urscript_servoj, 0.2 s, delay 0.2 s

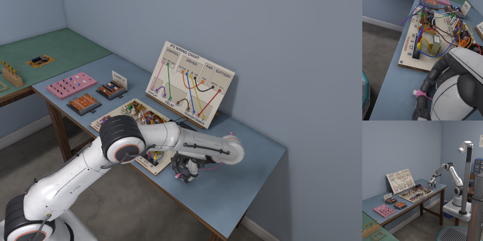R joints 27 42 78 -1 105 -141, 569 -143 823, -29 6 -96, 23 97 0, 0, tips 25 52 154, 26 81 156, 9 63 90, -14 60 80, -31 59 73. Torso joints 412. Base. Camera 10 -487 1719, 62 42 -66, 63 -77 11
servoj([0.4744, 0.7364, 1.3560, -0.0245, 1.8325, -2.4601])
rq_move(255)
set_thumb([0.025, 0.052, 0.154])
set_index([0.026, 0.081, 0.156])
set_middle([0.009, 0.063, 0.090])
set_ring([-0.014, 0.060, 0.080])
set_little([-0.031, 0.059, 0.073])
set_torso([0.412])
set_base([0.000, 0.000, 0.0000])

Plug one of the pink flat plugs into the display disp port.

servoj([0.4728, 0.6491, 1.3289, -0.0683, 1.9299, -2.4315])
set_thumb([0.026, 0.056, 0.152])
set_index([0.027, 0.075, 0.154])
set_middle([0.009, 0.064, 0.089])
set_ring([-0.015, 0.061, 0.079])
set_little([-0.030, 0.059, 0.072])
